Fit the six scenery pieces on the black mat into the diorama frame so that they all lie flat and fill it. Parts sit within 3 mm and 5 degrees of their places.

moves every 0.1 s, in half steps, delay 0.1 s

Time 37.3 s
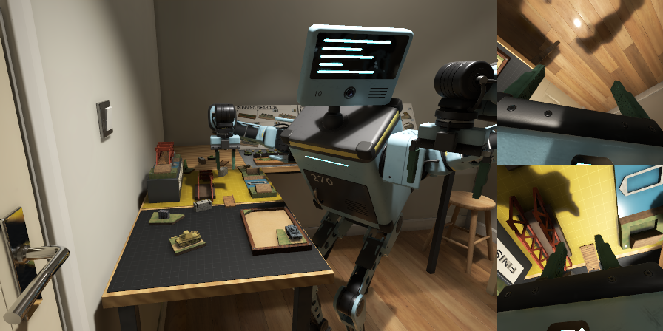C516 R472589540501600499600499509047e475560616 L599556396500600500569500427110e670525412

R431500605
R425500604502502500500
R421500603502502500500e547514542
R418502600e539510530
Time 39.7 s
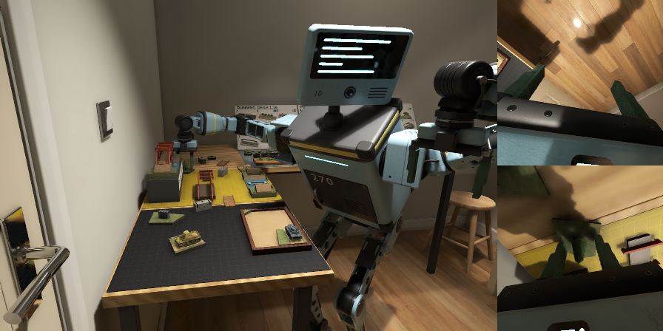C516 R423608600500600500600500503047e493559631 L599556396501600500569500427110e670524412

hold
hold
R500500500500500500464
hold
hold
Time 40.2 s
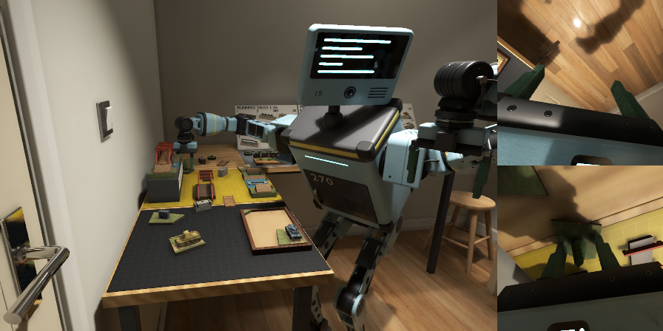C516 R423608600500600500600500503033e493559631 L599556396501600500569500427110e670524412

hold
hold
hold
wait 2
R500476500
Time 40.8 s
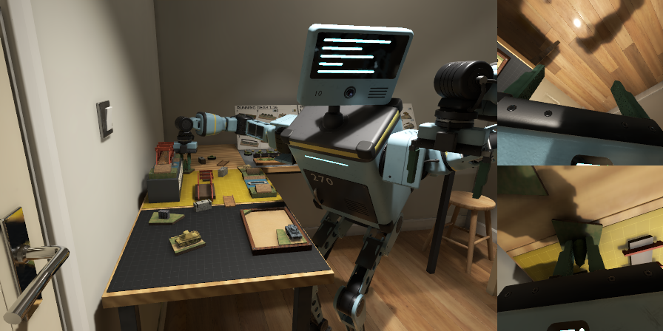C516 R423608600500600500600500503021e493559631 L599556396501600500569500427110e670524412

R500448500
R502424500e485508491
R507412493502504500500e484506489
R532418473502512500500
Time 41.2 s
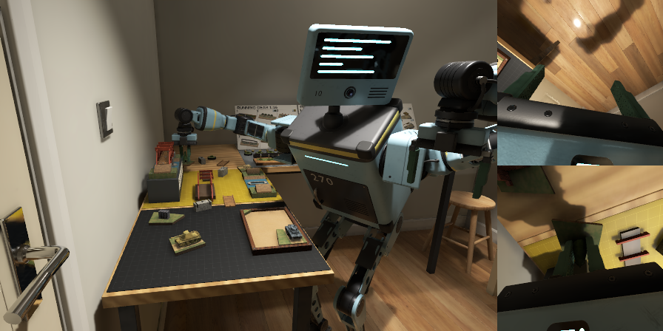C516 R424591599499600500600501501020e491560630 L599556396501600500569500427110e670525412

R560436452500520498500e507484503
R582464434498526498500e526472515
R594488422498532498500e535460519
R596500410498534498500e528452512
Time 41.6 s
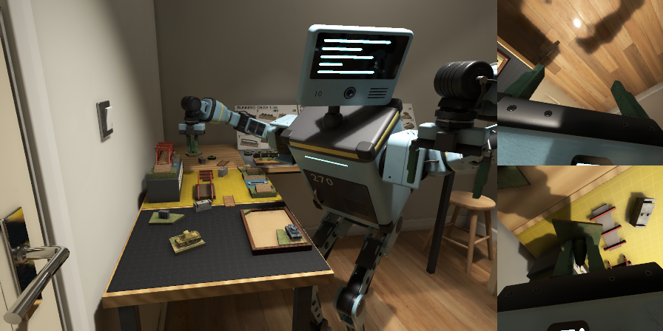C516 R439584586499600500599501483020e495554633 L599556396501600500569500427110e670524412

R592502403498534498500e505468497
R585502396498534498500
R577502393498536498500
R572502390498536498500
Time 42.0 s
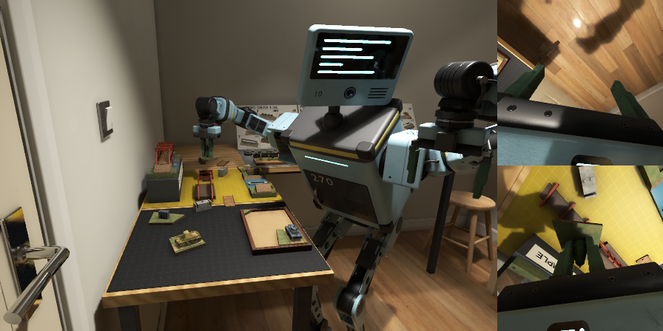C516 R457584564499600501591501459020e491552629 L599556396501600500569500427110e670525412

R568502389499534496500
R558502401498530498500e405564411
R547502413498526498500e421546412
R542502418498524498500e437520413
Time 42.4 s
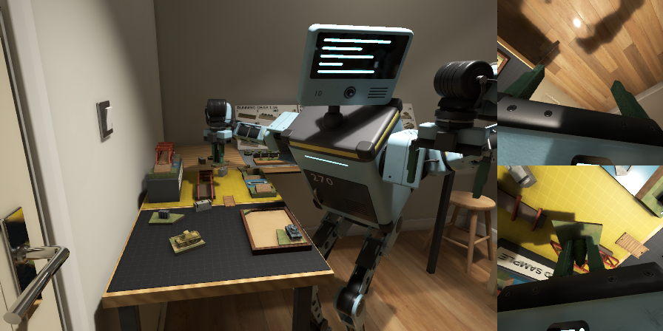C516 R469585543500600500579500439020e472564612 L599556396501600500569500427110e670524412

R549500405498526498500e439502401
R555500390500530498500e441486383
R559500383500534500500e452460379
R559500383498534500500e468444382
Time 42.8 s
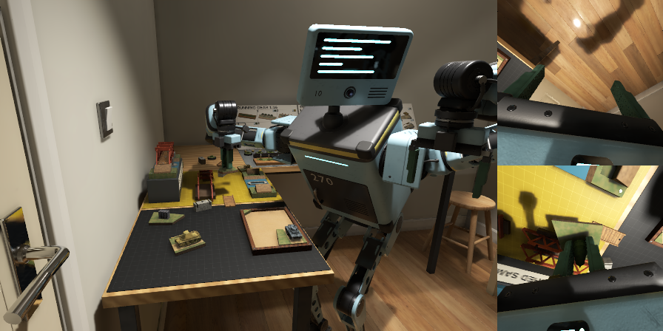C516 R481585517500600501561501421020e459560587 L599556396501600500569500427110e670524412

R559498385498534500500e478446382
R559500385498536498500e488460371
R559500383498536498500e497474367
R559502383498534498500e511480368
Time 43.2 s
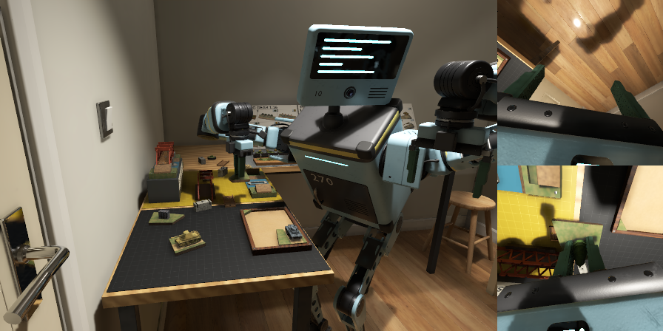C516 R494585492500600501539501408020e457551559 L599556396501600500569500427110e670524412

R557508385498532500500e520484375
R553520392498530500500e525492391
R539548424496522497500
R520572457496514497500
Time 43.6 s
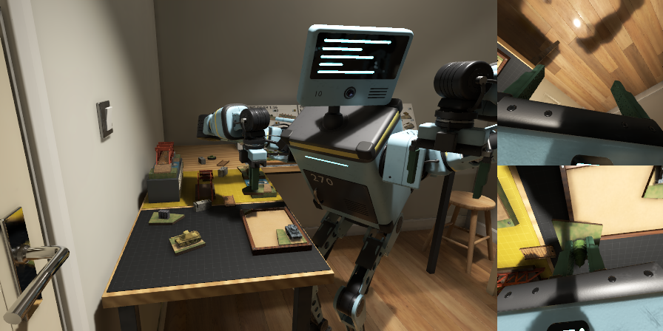C516 R503592473500600501521501402020e461549536 L599556396501600500569500427110e670525412

R505572483
R501554496
R500528500
hold
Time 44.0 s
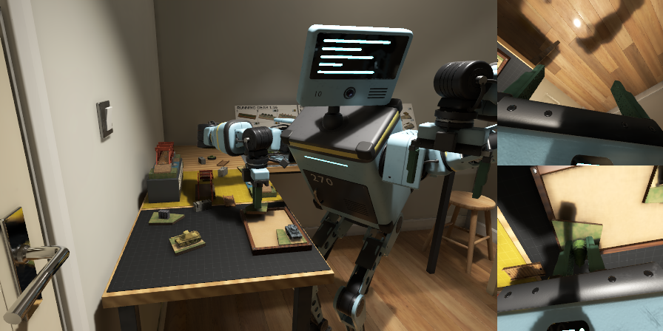C516 R504601471500600500519500402020e461556535 L599556396501600500569500427110e670525412

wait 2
R500502500
R498506502
R498510502500498500500
R498510502
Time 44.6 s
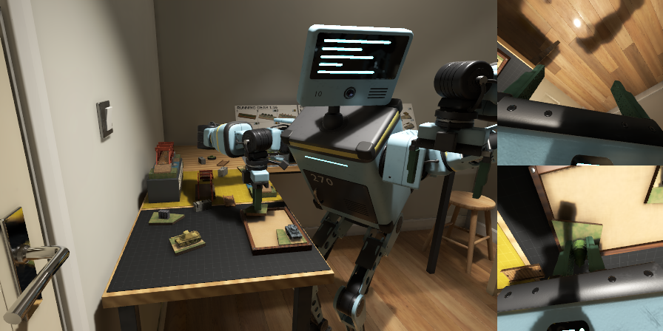C516 R504602472500600500519500402020e460557535 L599556396501600500569500427110e670525412

R500510500
R500510500
R500510500
R498508502
